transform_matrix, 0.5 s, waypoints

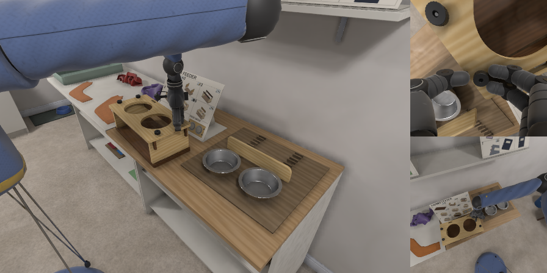R 704 -197 155, 1 0 -100, 77 64 1, 27, tips 0 -26 158, 15 24 160, -15 24 160. Base. Camera 55 -794 685, 68 48 -56, 57 -82 0
matrix: -0.637 0.770 0.011 0.704 0.770 0.638 -0.004 -0.197 -0.010 0.006 -1.000 0.155; gripper: 0.027; thumb: 0.000 -0.026 0.158; index: 0.015 0.024 0.160; middle: -0.015 0.024 0.160
base: 0.000 0.000 0.000

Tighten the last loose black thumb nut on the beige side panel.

matrix: -0.996 -0.089 0.011 0.707 -0.089 0.996 -0.004 -0.198 -0.011 -0.005 -1.000 0.155; thumb: 0.000 -0.025 0.159; index: 0.015 0.025 0.160
